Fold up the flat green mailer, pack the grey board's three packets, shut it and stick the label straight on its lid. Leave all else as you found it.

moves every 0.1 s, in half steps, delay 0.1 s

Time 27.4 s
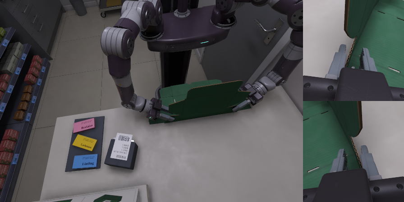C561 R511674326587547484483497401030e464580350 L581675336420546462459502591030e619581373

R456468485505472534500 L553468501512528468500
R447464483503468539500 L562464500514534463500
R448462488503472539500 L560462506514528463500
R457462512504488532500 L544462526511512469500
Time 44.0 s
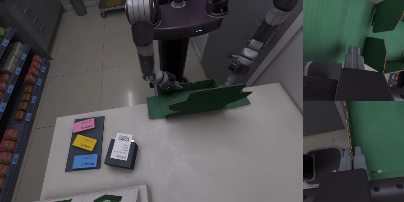C561 R524679372571570509513499401007e483569376 L587680374461579452413451489000e609564402

L502538579487490475500e514556504
L504516537e509528495
Le501506497
hold
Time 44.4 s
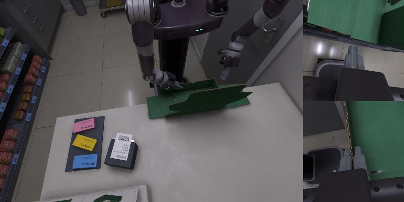C561 R524678372571570509513499401007e483569375 L587686387475579444408462488000e611573404

L498500501
L498524492491496496500
L499556478476490490500
L498568462470488487500
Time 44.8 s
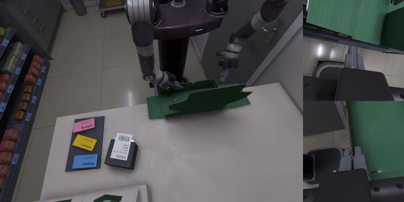C561 R524679372571570509513499401007e483569375 L587690386478577440408464487000e610577403

L496562447472490486500
L496536455483494489500
L496508475
L497478490
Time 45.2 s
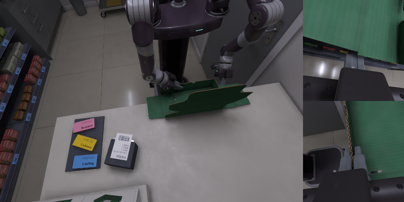C561 R524678372571570509513499401007e483569375 L587701376488568427406469487000e602596398

L499456498499498498500
L495448498500498488500
L486450496502500478513
L488442495504502475500
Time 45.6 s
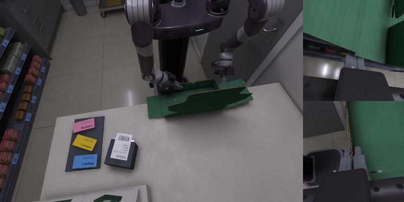C561 R524678372572569508512499401007e482570375 L586694375491568428405473486000e598588397

L501428493507502476531
L507406492508500477500
L506388490508500482516
L512410489508500514500
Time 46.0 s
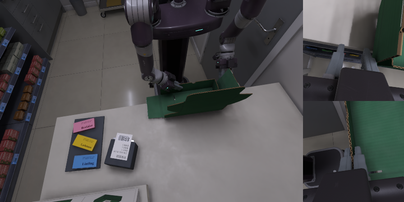C561 R524678371572569508512499401007e482570375 L586678374503573431401492487036e586568399

L523454492503502555512
L545488478499504569500
L564502454496502559506
L559506433496502539500
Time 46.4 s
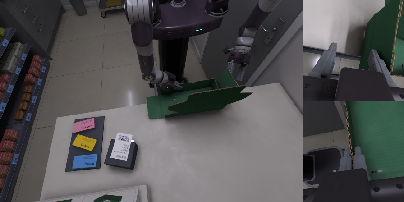C561 R524678372571570508512499401007e483569375 L593666369477570433410459487070e603555409

L537502418498502517500
L518496433
L504496470
hold
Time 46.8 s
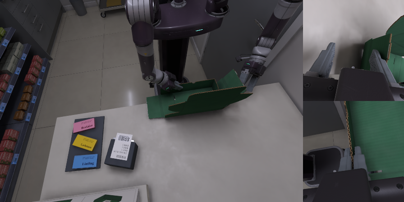C561 R524678372571570508512499401007e483569375 L600667355468566432416447489070e612560406

hold
L520504482503502514461
R502500504 L537508464507508526460
R502500504501500502500 L540502456518518520460
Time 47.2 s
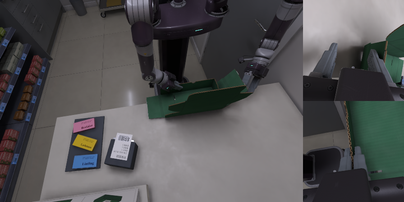C561 R524678372571570509513499401007e483569375 L603667352462565434419442489046e614562405

R502500504 L527494449529526511469
L496496434532528512500
R499500503503498501500 L462506423529528520500
L433510427523526533500
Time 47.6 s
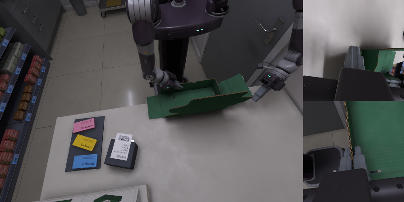C561 R525678372570571508512499401007e483568376 L606668338443570457426434492000e618569399

L417504440516522541500
L413478458510518543500
L422454474505514538500
L451456506502508524500
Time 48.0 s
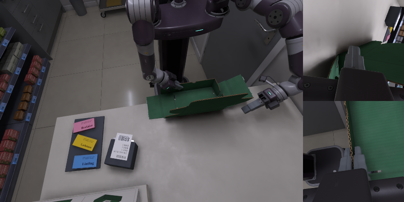C561 R525678372570571509513500401007e483568376 L589666325419554477446416493000e613590389

L477472538
L491484546
L495492541
L496498534
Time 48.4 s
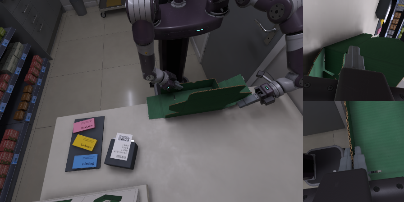C561 R525678372570571509513500401007e483568376 L584661332415549478451413494000e612586389

L496498525
L495498516
hold
hold
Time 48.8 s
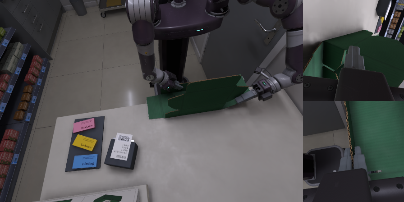C561 R525678372570571509513500401007e483568376 L583661336415548478452413494000e612582391

hold
L497498499
L497498495501498502500
L497498490
L500498488
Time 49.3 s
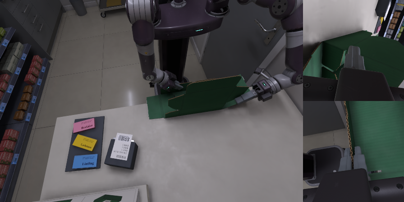C561 R525678372570571509513500401007e483568376 L583661335415548478453412493000e612582391

L500498488
L500498488
L500498488
L502498487
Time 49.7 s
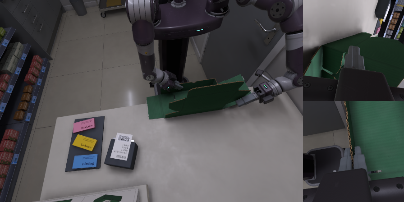C561 R525678372570571509513500401007e483568376 L583661332415548478452412493000e612585390

L502498487
L508502489498498496500
L542520498494490485500
L579540511489480472500
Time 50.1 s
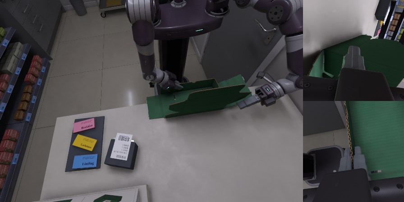C561 R525678372570571509513500401007e483568376 L584661329415549478452413493000e612587389

L584548529482470467500
L571552550475462470510
L548544572474462485509
L528532585473464496535
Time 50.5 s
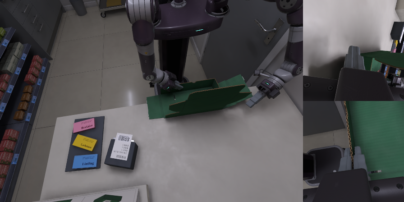C561 R525678372570571509513500401007e483568376 L602673337436559450436424492009e619580395

L508506585477470495500
L488480575484480484540
L477458545495490462535
L470452516504498448500
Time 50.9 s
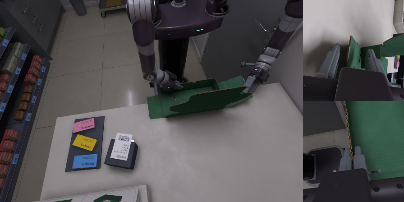C561 R525678372570571509513500401007e483568376 L604672354454555430430429490065e623574404

L478466505505502463500
L489486501504502486500
hold
hold
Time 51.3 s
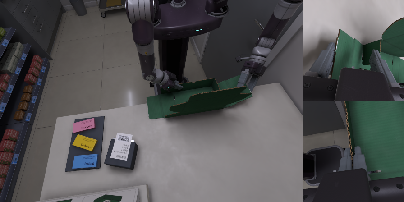C561 R524678372570571509513500401007e484568376 L600667355468566432416447488070e613560405

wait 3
L498498501
hold
L498498501
hold
hold
L523490517499500498472
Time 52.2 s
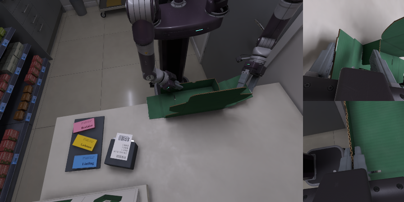C561 R525678372570571509513500401007e483568376 L600667355467566432416446488070e612560405

L548484533498500496460
L556492531498500496460
L553508517499500498470
L532528505501500502500
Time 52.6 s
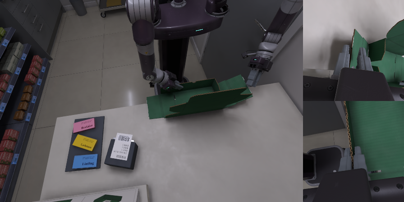C561 R525678372570571509513500401007e483568376 L610665360468566431415448489004e618559410

L511544499499500507500
R498502501500500500500 L486544492498498517500
L466532489496498525508
L459502484496500525500
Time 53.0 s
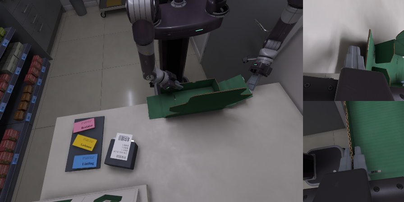C561 R525678372570571509513500401007e483568376 L611673359464563431419442489000e624568409

L460474481498500517533
L467466486500500500500
L475472496501500486534
L479476500503500476500
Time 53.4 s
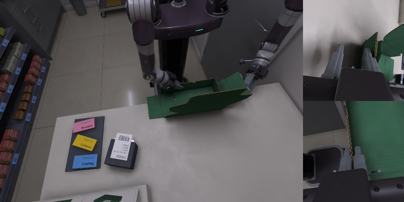C561 R525678372570571509513500401007e483568376 L603670355459558430425435490052e621569406

L480476502504500473500
L488486502502500483500
hold
hold
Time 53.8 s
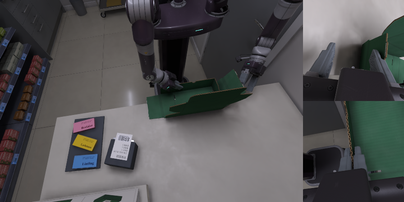C561 R524678372570571509513500401007e484568376 L600667355468565431416447489069e613560406

hold
hold
L471482497502500492500
L444470494503502485503
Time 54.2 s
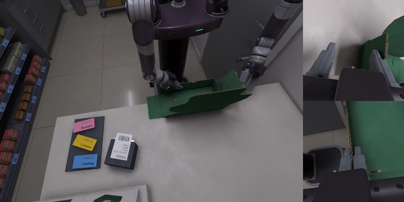C561 R525678372570571509513500401007e483568376 L600666355469566432416447488069e613560405

L422476490504502486500
L416488489502500492504e424480482
Re501504497 L436500492503500496500e447496479
L459512495504502503488
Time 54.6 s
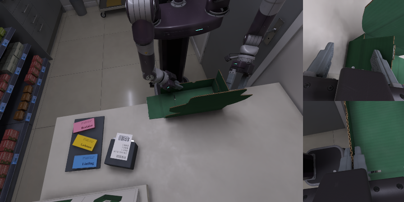C561 R525678372570571509513500401007e483568375 L584662352474570433411456487074e597553403

L464516497502504508500
L461512496503504510481
L459508495503504510500
L460506497505506509503
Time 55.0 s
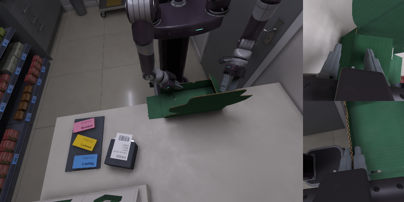C561 R524678372570571509513500401007e483568376 L577665351470570435413452488046e592556400

R502502504 L471506497506506499500
L484510500508504486504
L490518499508502473500
L492524498508502461500
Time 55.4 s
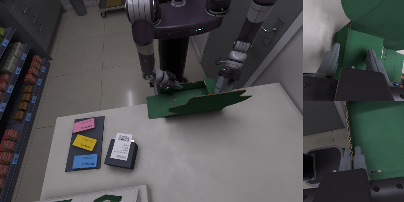C561 R524678372570571508512500401007e483568376 L571667350472575440411457488053e587556398

L492530498510502456500
L495534498512500455500
L500536500512500459500
L506536503510500467491
